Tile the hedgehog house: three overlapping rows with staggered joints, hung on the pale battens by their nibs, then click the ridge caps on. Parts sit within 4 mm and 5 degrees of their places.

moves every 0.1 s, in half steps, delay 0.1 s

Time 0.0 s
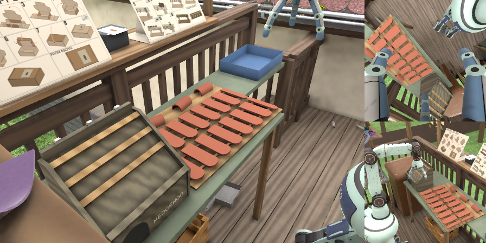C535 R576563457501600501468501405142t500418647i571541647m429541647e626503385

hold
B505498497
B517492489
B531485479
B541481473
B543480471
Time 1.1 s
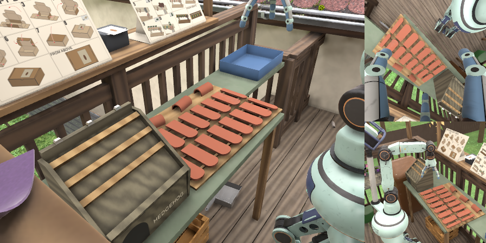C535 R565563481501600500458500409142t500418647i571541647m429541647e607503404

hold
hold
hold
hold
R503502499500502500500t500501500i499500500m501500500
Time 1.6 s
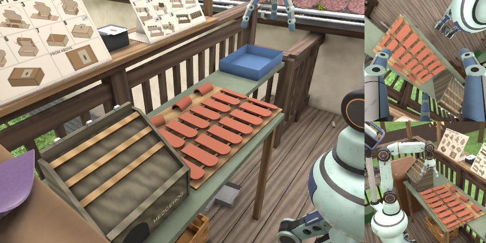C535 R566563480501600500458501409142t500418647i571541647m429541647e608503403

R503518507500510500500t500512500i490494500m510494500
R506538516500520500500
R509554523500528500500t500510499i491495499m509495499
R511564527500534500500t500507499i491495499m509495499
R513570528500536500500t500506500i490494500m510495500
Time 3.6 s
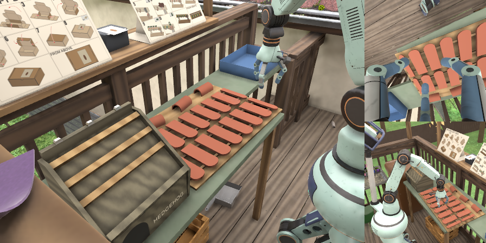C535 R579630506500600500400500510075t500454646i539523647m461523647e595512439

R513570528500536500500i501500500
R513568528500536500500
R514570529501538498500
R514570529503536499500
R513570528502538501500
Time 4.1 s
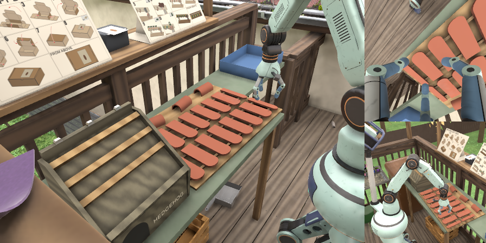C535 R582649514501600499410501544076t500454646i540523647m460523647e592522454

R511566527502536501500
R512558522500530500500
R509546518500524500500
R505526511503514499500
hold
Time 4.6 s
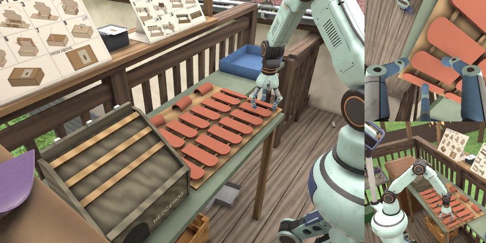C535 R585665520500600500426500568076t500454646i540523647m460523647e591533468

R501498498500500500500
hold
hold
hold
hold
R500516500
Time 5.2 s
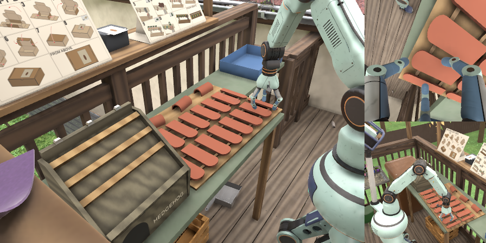C535 R585665520500600500426500568076t500454646i540523647m460523647e591533468

R503530499
R504536498500498500500
R504532498t500506500i495497500m505497500
R501528498t500502500i498499500m502499500
R500522500t500507499i491495498m509495498
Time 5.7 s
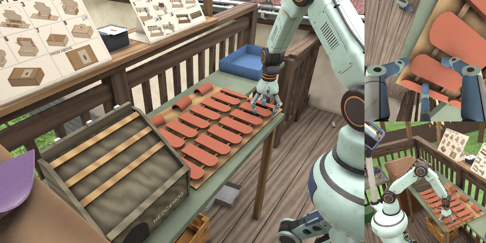C535 R586672520500600500426500567074t500455646i539523647m461523647e591537471

R500512500t500505500i495497500m505497500
Ri500501500
Rt500503500i495497500m505498500
R500502500t500509498i486492496m513493496
R500498500t500514496i479487493m520489493
R500482500t500514496i479489493m520489493
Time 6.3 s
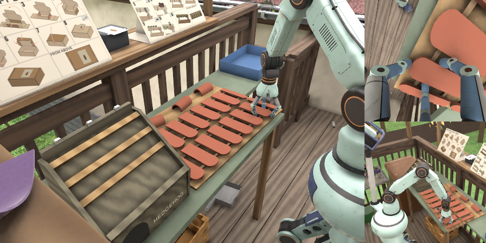C535 R586675520500600500426500567064t500461646i535520646m466520647e590539472

R497460498
R486442481502500501500
R472436462502500504500
R456446439504500505500
R443462423504498505500
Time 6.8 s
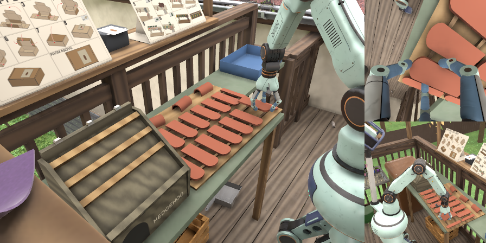C535 R583664516499600501426499567062t500462646i535520646m466519646e591530464

R440470417504498505500
R439472415504498505500m520491494
R440472417504498505500
R440470417503500507500
R439470418503500507500
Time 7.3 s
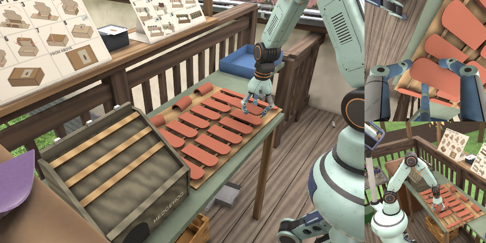C535 R567655494495600506425493566062t500462646i535520646m466519646e586519446

R438472417503498507500
R439472415503498507500
R440470417504498505500
R440470417504498505500
R440472417504500508500i479490494m521492494
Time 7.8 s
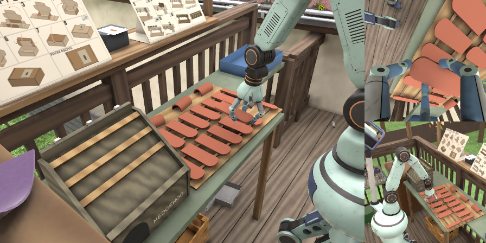C535 R550647471490599510425486565062t500462646i535519646m466519646e586512429

R440472417506500509500
R440470414506498509500
R443470413506498509500
R446472415507498512500
R452476424507498512500
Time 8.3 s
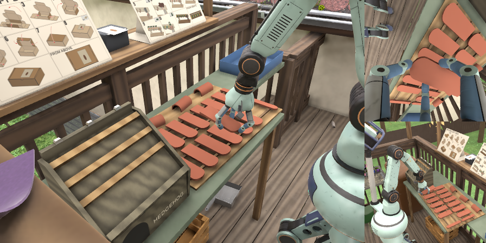C535 R534639448483597516426477563062t500462646i535520646m467520646e590507416

R460480434506498509500
R472486452504500508500
R481490468503500507500i478491493
R476488460504500508500
R464484442506500509500
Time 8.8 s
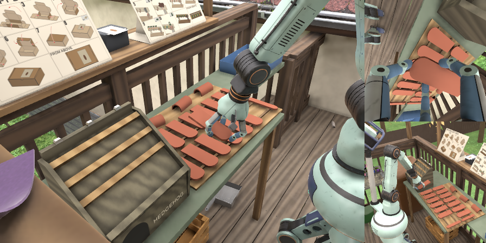C535 R524634433476595521427468560062t500462646i535520646m467520646e592506411

R451484426508498510500
R442486418508498510500
R437490414504500508500
R435492418504500505500
R431496420502500504500
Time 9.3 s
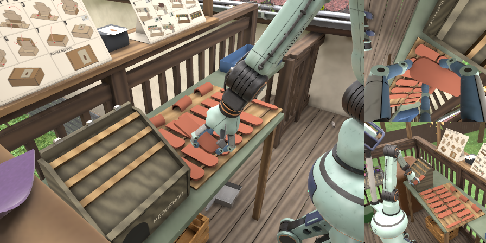C535 R510631413468591527430459558062t500462646i535520646m466520646e586508406

R428498420502498504500
R430500422
R428500420501500503500
R430500422501500503500
R428502420
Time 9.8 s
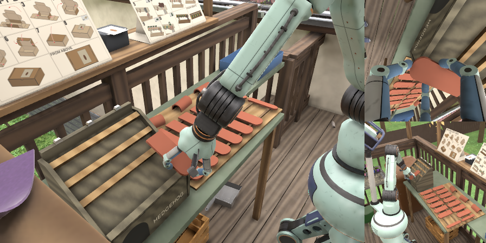C535 R491630391466590529430456556062t500462646i535520646m466520646e571515397

R428502420501498503500
R428500420i478492493m522492493
R427500422502498504500
R429502423
R430506422
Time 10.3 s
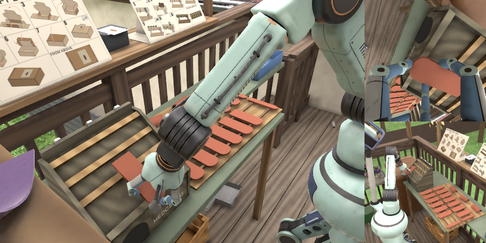C535 R471631370465589530431454555062t500463645i535520646m466520646e557526384

R435510428499500504500
R452520449
R475528473
R489518491
hold
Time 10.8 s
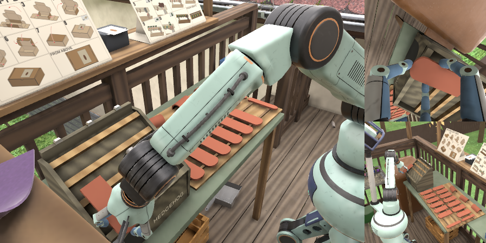C535 R456635354464588531431453555062t500463645i535520646m466520646e547541374

R500498500
hold
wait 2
Rt500511498i477491493m522493493
hold
hold
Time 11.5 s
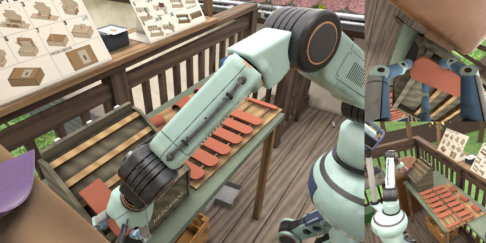C535 R456636354463588530432453555062t500463646i535520646m466520646e547541374

R494506506502498501500i478492493
R488512511502496504500
R484520513
R485522512
R490524508
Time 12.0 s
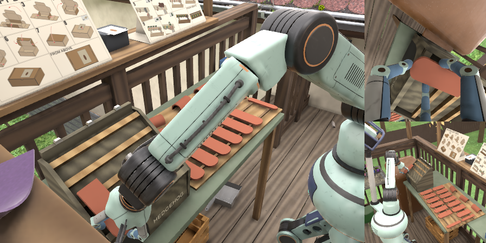C535 R454639356461587530431451554062t500463646i535521646m467520646e545543374

R492520504
R494512498
R497506493t500508498i483494496m517494495
R500504493t500503499i494498499m506498499
Rt500499500i501500500m500501500
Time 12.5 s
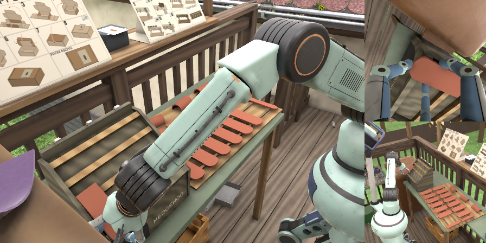C535 R452643356462587530431451554062t500463646i534521646m466520646e543546373

Rt500497500i503501500m498502500
R500498500t500495500i505502500m497503500
Rt500492500i506503500m495503500
Ri503501500
Rm498501500
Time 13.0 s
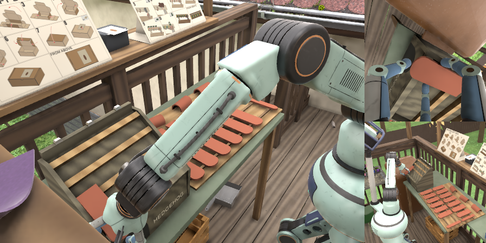C535 R452643356461587530431451554072t500457646i539523646m462523646e543546373

hold
hold
R508482496
R519466493
R540462512498500499500
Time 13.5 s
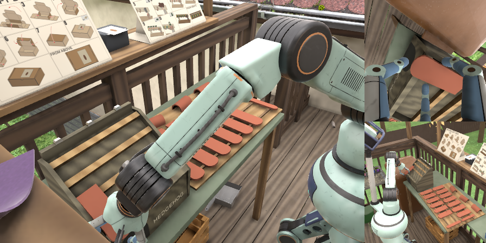C535 R453641355461587530431451554077t500453646i541524646m460524646e544545373

R556468538498500496500
R567478562496502495500
R570488576494502494500
R571494581496502492500
R571496581497502493500
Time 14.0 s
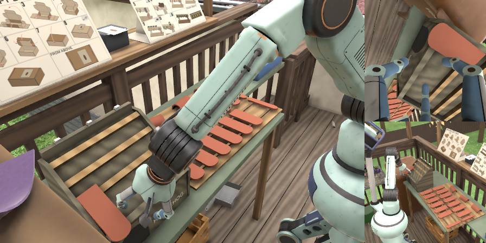C535 R469635369464589527430455556077t500453646i541524646m460524646e554530383

R572496582497502493500
R571494581496502492500
R571496581494502494500
R571496581496502495500
R571494581497502493500
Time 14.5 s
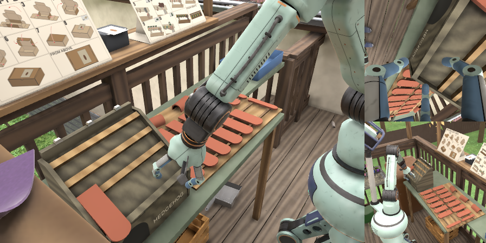C535 R491633393469592523429461558077t500453646i541524646m460524646e570515398

R571494581496502492500
R570498583496500492500
R567500586497500493500
R562504587497502493500
R555508590497502493500
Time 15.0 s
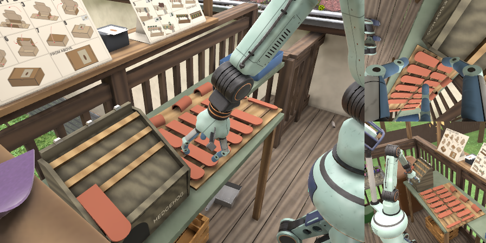C535 R508633414474594520427467560077t500453646i541524646m460524646e582509406

R548512593496502495500
R543516597496502495500
R538520598497502493500
R534522600497502493500
R531524601497500493500
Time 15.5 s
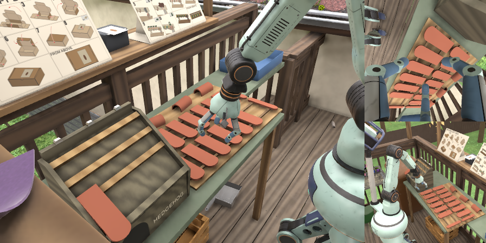C535 R521637440479596516427474563077t500453646i541524646m460524646e586508413

R532526603497500493500
R530526602497500493500
R530524599496500495500
R530524602496500495500
R532526603497502493500
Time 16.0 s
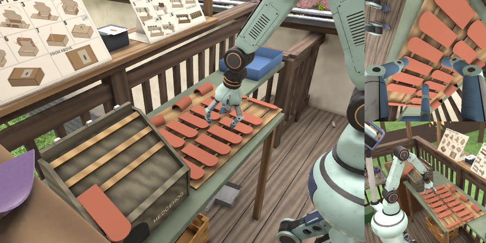C535 R530644467484598512426480564077t500453646i541524646m460524646e581512425

R531526601497502493500
R531526601497500493500
R531526601497500493500
R531526601496502495500
R531524601498502496500
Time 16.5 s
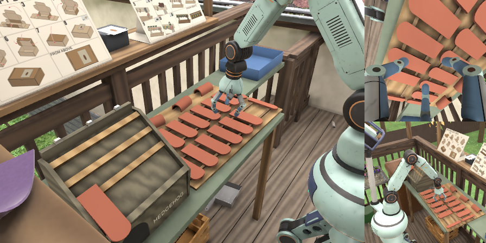C535 R539651495490599507426488566077t500453646i541524646m460524646e577521442

R530524599499500494500
R530526599497500493500
R530526602496502495500
R530526602496502495500
R532526599497500493500
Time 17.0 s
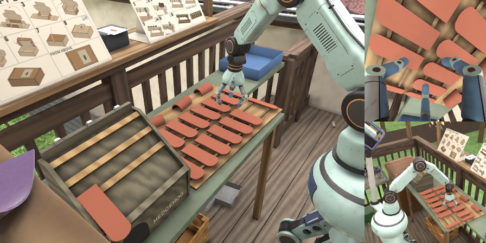C535 R547658522495600503426494567077t500453646i541524646m460524646e577534461

R531526598499500494500
R528524594498502496500
R524518576498502496500
R516512552
R507506526
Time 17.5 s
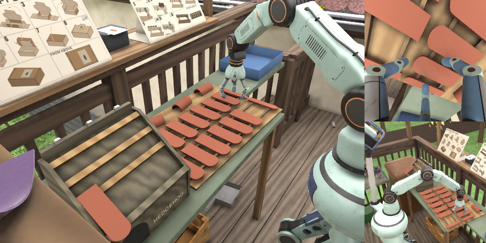C535 R555664546500600500426500568077t500453646i541524646m460524646e579552477

hold
R500500500
hold
hold
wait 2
R500516500
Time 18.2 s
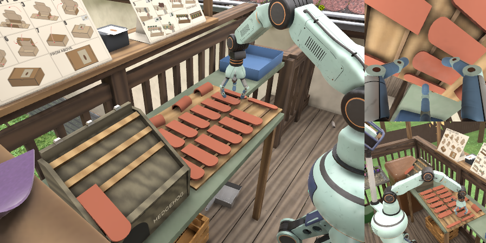C535 R556665548500600500426500568077t500453646i541524646m460524646e580554478

R501532503
R501538503498500499500
R501536503t500506500i495497500m505497500
R500532500t500501500i498499500m502498500
R500524500t500507500i492495499m508495499
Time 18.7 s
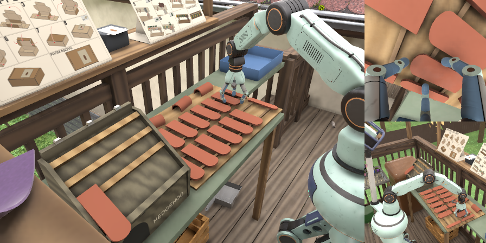C535 R556673548500600500426501568073t500456646i539522646m462523647e579560481

R500512500i496497500m504497500
Ri500500501m504498500
Ri496498500m504498500
Rt500508499i487493497m512493497
R500498500t500513497i479488494m519489494
R500480500t500514496i479489493m520489493
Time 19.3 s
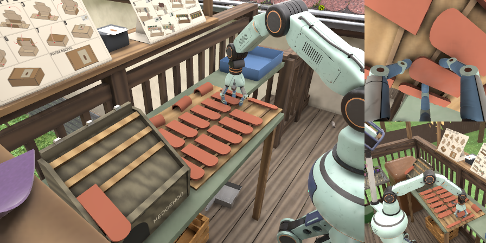C535 R556675548500600500426500568064t500460646i535520646m466519646e579561481

R498458496
R492442476502498501500
R485436451503498502500
R475444426504500505500m520491494
R472460406504500505500
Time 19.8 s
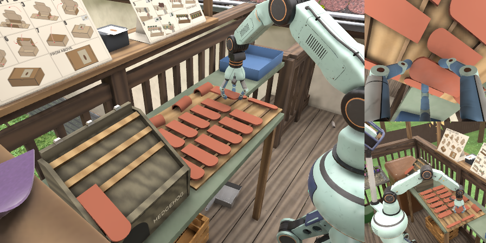C535 R553663541499600502426498567062t500462646i534519646m466519646e579551476

R469470399504498505500
R469472399506498506500
R467472398506498506500
R468472397503498507500
R469472399503498507500
